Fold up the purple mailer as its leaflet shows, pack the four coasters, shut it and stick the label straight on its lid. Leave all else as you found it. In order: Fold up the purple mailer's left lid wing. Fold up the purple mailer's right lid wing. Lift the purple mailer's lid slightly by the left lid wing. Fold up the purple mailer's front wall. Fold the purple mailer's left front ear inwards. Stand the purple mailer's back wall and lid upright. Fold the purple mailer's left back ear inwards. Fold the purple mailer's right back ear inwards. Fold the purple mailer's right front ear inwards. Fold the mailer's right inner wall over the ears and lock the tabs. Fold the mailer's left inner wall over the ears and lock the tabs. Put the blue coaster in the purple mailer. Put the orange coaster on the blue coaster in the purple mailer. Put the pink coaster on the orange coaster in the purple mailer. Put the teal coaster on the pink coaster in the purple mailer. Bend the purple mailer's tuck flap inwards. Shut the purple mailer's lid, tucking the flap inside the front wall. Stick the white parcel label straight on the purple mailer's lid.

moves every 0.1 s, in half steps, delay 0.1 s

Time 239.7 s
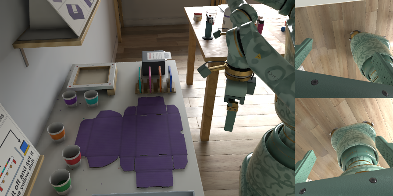C537 R582635470500600501531499595110e590568541 L554618384499600500530501595110e593588329

hold
R502492499e508472493 L503492501
R503478501e521430485 L504476500e500488500
R504460500501500502500e533402481 L503460498501500502500e499476503
R504450500e534402480 L503450501e496470505
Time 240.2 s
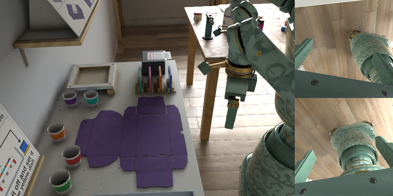C537 R582632470500600501531499595110e592561539 L554614384499600500530500595110e593587329

R502450499e533412481 L501450502e494464506
R498458501e528428484 L498458501e498460504
R498472501e520446486 L498472501497500499500e501464502
R500490500499500498500e510470489 L498488501
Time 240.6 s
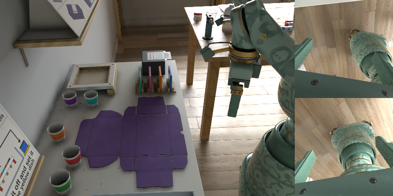C537 R582623470499600501531499595110e599542535 L554605384499600500530500595110e592579330

hold
hold
L500498500
hold
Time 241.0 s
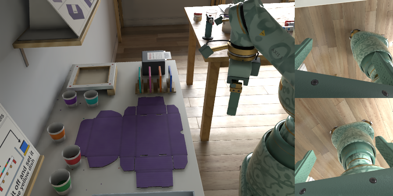C537 R582622470500600501531499595110e600538533 L554604384499600499530501595110e592577330

hold
B502502502
B505504505
B509507508
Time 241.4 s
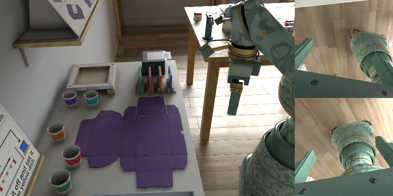C537 R581622470500600501530500595110e600538533 L554604384499600499530501595110e592577330

B512509511
B515512514
B517515518
B520517520
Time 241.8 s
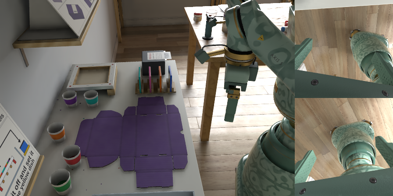C537 R574622464500600500527500596110e591538529 L549604377499600499526501596110e590577325

B522518522
B524520523
B526521525
B527522526
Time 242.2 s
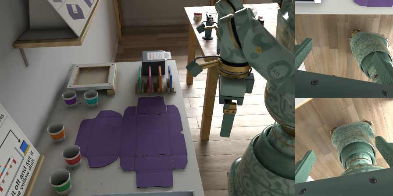C537 R563622454500600501521500598110e575538519 L544604366499600499521501598110e587577316

B527523527
B528523527
B528523527
B527523526
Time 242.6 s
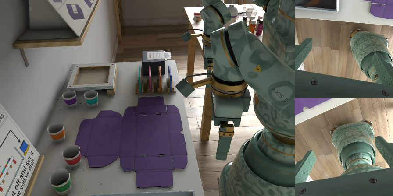C537 R547622438500600501512499599110e556538506 L536604349499600499512501599110e584577304

B525522525
B524520524
R501498502 B523518522
B521517520
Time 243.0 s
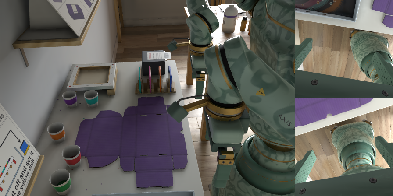C537 R536622424500600501505499600110e539538491 L531604333499600499504501600110e582577292

B518515518
B515512515
B512510512
B509507508
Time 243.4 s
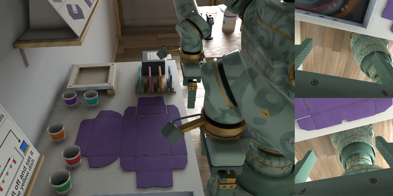C537 R529622414500600501500499600110e527538481 L528604324499600499500501600110e581577284

B506505505
hold
hold
hold
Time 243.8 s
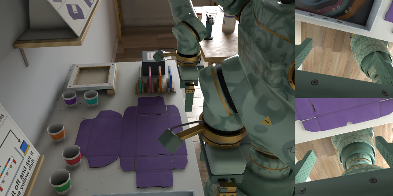C537 R526622411500600501499499600110e523538477 L527604320500600499498501600110e581577281

hold
hold
hold
hold
R455522522497500499460 L469526537502500499460
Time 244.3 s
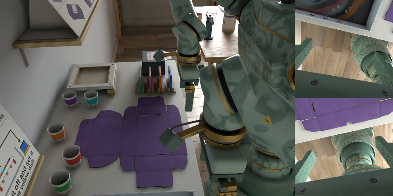C537 R526622411500600501499499600110e523538477 L527604320499600499498501600110e581577281

R410546544496500500460 L433554572503500501460e408540522
R386558556495500499460 L415566588503500501460e397542533
R386556556496500500475 L417564588503500501500e398548544
R393552554495500503500 L424564587505500501500e402560558
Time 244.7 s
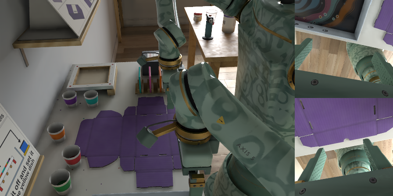C537 R514628417500600499499501600069e519547486 L518612330500600500498500600110e565583286

R393554554494500501500 L423564585504500502460
R388556554494500501500 L419564587504500502475
R388556554 L417566588504500502500
R389554547497500502500 L419566587505500501500e435566590
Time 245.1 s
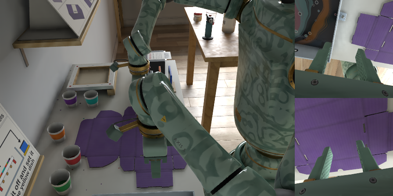C537 R487642430501600494498506600045e516562495 L499627351500600503498497600045e546596300

R390552537494500501500 L424564584e445564595
R397548519 L431558576504502502500e458554590
R406540502 L437550567e468544584
R424532494 L441546561504500502500e473536584
